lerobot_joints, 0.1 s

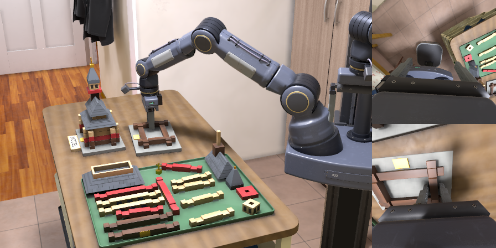R joints 96 41 -17 62 20 60 -51, -75 -743 35, 0 0 -100, -89 -45 0, 28. L joints -48 30 -1 80 -13 85 50, 373 -58 319, 0 0 -100, 0 -100 0, 110. Torso joints 579. Base. Camera 1584 -170 838, -88 -23 -42, -25 97 -1
{"right_j1.pos": 96.1, "right_j2.pos": 40.8, "right_j3.pos": -17.2, "right_j4.pos": 62.1, "right_j5.pos": 19.8, "right_j6.pos": 60.2, "right_j7.pos": -51.4, "right_grip.pos": 25, "left_j1.pos": -48.4, "left_j2.pos": 30.0, "left_j3.pos": -1.1, "left_j4.pos": 79.7, "left_j5.pos": -12.9, "left_j6.pos": 85.4, "left_j7.pos": 50.0, "left_grip.pos": 100, "t1.pos": 578.5, "forward.pos": 0.0, "left.pos": 0.0, "turn_left.pos": 0.0}

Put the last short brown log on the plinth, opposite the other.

{"right_j1.pos": 96.0, "right_j2.pos": 40.7, "right_j3.pos": -17.3, "right_j4.pos": 62.3, "right_j5.pos": 19.8, "right_j6.pos": 60.0, "right_j7.pos": -51.4, "right_grip.pos": 25, "left_j1.pos": -48.4, "left_j2.pos": 30.0, "left_j3.pos": -1.1, "left_j4.pos": 79.7, "left_j5.pos": -12.9, "left_j6.pos": 85.4, "left_j7.pos": 50.0, "left_grip.pos": 100, "t1.pos": 578.5, "forward.pos": 0.0, "left.pos": 0.0, "turn_left.pos": 0.0}
